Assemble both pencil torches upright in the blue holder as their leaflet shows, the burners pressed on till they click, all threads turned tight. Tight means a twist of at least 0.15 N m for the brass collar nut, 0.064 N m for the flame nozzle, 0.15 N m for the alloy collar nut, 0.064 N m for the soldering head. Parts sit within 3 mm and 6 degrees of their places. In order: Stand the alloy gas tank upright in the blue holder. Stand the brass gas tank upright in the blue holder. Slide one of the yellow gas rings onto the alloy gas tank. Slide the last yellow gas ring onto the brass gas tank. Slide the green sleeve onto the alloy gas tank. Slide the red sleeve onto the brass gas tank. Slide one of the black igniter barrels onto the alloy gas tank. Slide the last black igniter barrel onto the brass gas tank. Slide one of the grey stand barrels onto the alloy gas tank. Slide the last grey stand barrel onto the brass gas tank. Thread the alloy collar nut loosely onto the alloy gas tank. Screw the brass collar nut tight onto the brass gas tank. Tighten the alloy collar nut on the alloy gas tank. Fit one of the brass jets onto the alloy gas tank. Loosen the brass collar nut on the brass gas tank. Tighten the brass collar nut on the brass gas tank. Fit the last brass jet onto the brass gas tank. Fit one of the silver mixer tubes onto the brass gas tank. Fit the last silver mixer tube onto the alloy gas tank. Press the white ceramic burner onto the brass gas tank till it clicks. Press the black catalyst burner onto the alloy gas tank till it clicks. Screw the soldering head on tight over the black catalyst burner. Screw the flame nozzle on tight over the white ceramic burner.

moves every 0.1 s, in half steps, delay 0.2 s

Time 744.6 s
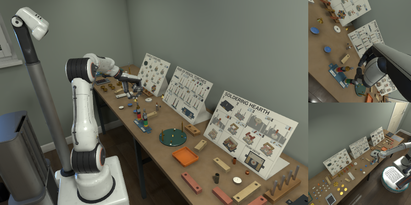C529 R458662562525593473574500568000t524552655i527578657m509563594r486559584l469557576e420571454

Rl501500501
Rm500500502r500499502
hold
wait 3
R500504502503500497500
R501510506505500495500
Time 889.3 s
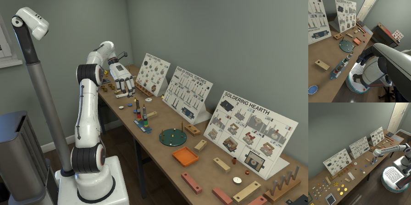C529 R445646556500600500561500421050t521531677i533602678m509602678r486557594l469556584e420584475

hold
hold
hold
hold
hold
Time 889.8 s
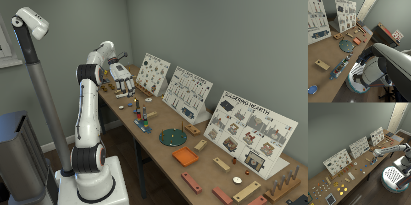C529 R445647556500600500561500421050t521531677i533602678m509602678r486557594l469556584e420584475

done
